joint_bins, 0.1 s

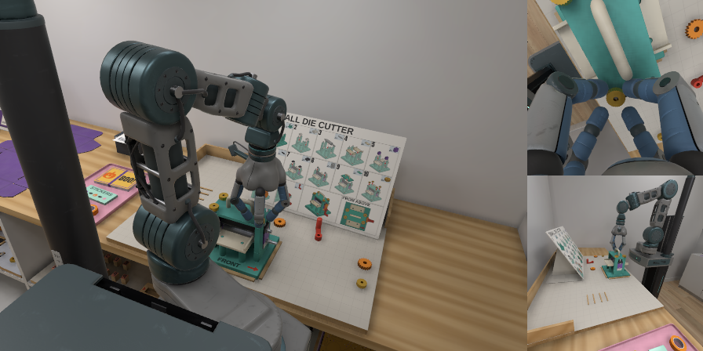R joints -67 82 -12 133 0 59 55, 362 90 177, 0 0 -100, 35 -94 0, 31, tips 0 -25 158, 25 0 158, 0 25 157, -25 0 157. Torso joints 580. Base. Camera -286 -153 711, 80 29 -52, 37 -93 5

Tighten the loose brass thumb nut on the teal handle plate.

128 128 129 129 128 126 129 49 128 128 128 128 128 128 128 128 128 128 128 128 128 128 128 128
